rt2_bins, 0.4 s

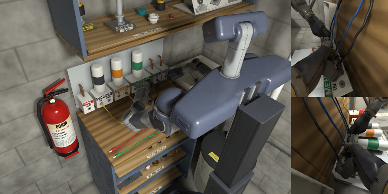R 669 -308 68, 73 3 -68, -3 100 0, 2, tips 18 34 107, 18 57 109, 7 45 62, -10 43 55, -22 42 50. L 667 -94 68, 73 -1 -68, 2 100 0, 1, tips 18 -35 106, 19 -57 108, 7 -45 62, -10 -43 55, -22 -42 50. Base. Camera -330 622 1040, 62 -45 -65, -58 -82 1

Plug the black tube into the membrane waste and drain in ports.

0 128 128 128 128 128 128 255 128 128 128 128 128 128 128 128 128 128 128 128 128 128 128 128 127 127 128 128 128 254 128 131 130 128 126 130 128 128 128 128 128 128 127 128 128 128 128 128
